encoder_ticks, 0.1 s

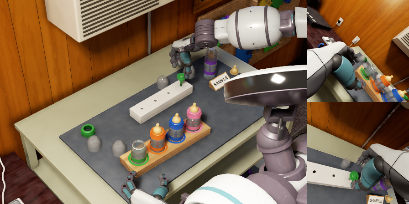R joints 136 61 -120 98 60 -52 66, 825 -411 134, 0 0 -100, 97 -25 0, 61, tips 21 17 153, 29 99 155, 6 99 155. L joints 47 47 -72 140 -48 -76 162, 522 35 93, 70 -68 -22, -70 -72 0, 69, tips 21 -13 154, 30 -102 154, 6 -103 155. Torso joints 391. Base. Camera -217 691 1269, 56 -51 -66, -67 -74 1
3592,2737,688,3161,2733,1453,2800,61,21,17,153,29,99,155,6,99,155,2584,2582,1227,3640,1502,1188,3890,69,21,-13,154,30,-102,154,6,-103,155,391,0,0,2048

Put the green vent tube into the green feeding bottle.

3570,2734,689,3157,2715,1465,2815,52,21,22,153,29,94,155,6,93,155,2584,2582,1227,3640,1503,1188,3890,69,21,-13,154,30,-103,154,6,-103,154,391,0,0,2048
